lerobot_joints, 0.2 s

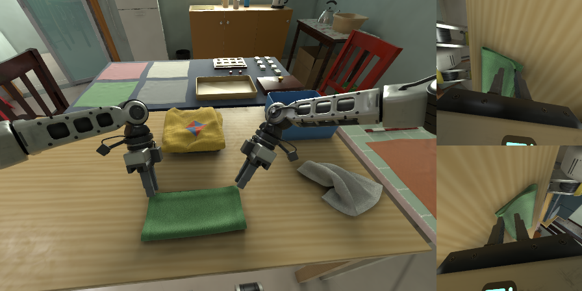R joints 89 37 -118 86 -40 63 126, 386 -99 806, -44 52 -73, -85 2 53, 22. L joints 76 33 -93 82 107 -95 -41, 387 147 805, -53 -9 -85, 85 -1 -53, 23. Torso joints 359. Base. Head -6 46. Camera 120 -8 1233, 69 -7 -72, -10 -99 0
{"right_j1.pos": 88.6, "right_j2.pos": 36.8, "right_j3.pos": -118.0, "right_j4.pos": 86.1, "right_j5.pos": -39.9, "right_j6.pos": 63.4, "right_j7.pos": 125.7, "right_grip.pos": 20, "left_j1.pos": 75.6, "left_j2.pos": 33.2, "left_j3.pos": -92.9, "left_j4.pos": 81.9, "left_j5.pos": 107.0, "left_j6.pos": -94.8, "left_j7.pos": -41.1, "left_grip.pos": 21, "t1.pos": 358.7, "forward.pos": 0.0, "left.pos": 0.0, "turn_left.pos": 0.0, "pan.pos": -5.8, "tilt.pos": 45.7}

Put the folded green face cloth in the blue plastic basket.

{"right_j1.pos": 89.8, "right_j2.pos": 37.6, "right_j3.pos": -117.5, "right_j4.pos": 85.4, "right_j5.pos": -39.4, "right_j6.pos": 65.6, "right_j7.pos": 125.5, "right_grip.pos": 20, "left_j1.pos": 76.9, "left_j2.pos": 33.0, "left_j3.pos": -92.1, "left_j4.pos": 80.7, "left_j5.pos": 107.8, "left_j6.pos": -96.7, "left_j7.pos": -41.6, "left_grip.pos": 21, "t1.pos": 358.6, "forward.pos": -0.1, "left.pos": 0.0, "turn_left.pos": 0.0, "pan.pos": -5.8, "tilt.pos": 45.7}
